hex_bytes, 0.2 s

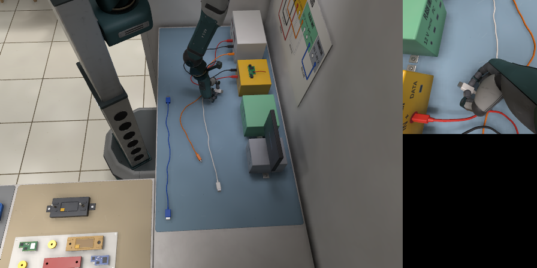R 88 1063 776, 57 70 43, -20 63 -75, 4, tips 18 32 107, 18 59 107, 6 45 63. Base. Camera 1076, 1 88 47, 100 -1 0

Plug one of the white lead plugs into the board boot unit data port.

8F485F8437F789B8E4FFF800800800800800800800800800800800800
